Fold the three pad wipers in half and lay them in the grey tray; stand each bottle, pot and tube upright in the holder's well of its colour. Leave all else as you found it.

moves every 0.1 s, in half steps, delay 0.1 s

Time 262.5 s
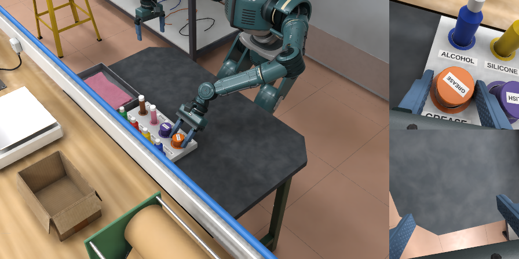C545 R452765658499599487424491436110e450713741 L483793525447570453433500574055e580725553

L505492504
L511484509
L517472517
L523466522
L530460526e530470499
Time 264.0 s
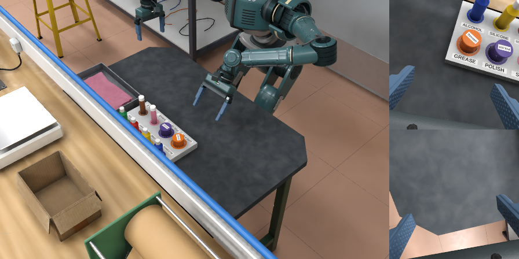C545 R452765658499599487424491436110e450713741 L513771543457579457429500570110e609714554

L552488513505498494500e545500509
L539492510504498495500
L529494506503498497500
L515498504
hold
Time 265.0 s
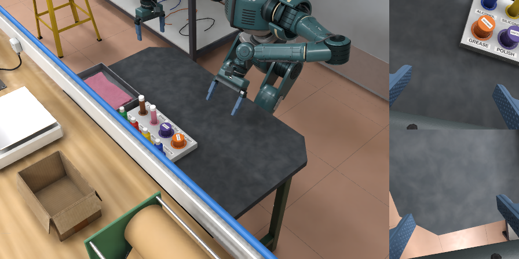C545 R452765658499599487424491436110e450713741 L522769545460582459428500569110e617715556

hold
hold
hold
hold
hold
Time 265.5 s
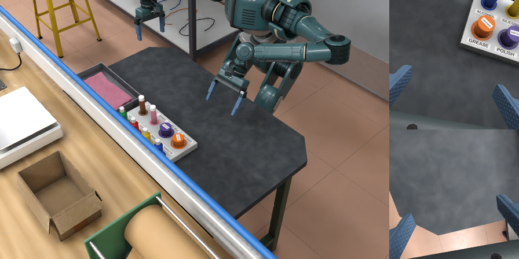C545 R452765658499599487424491436110e450713741 L522769545460582459428500569110e617715556

done
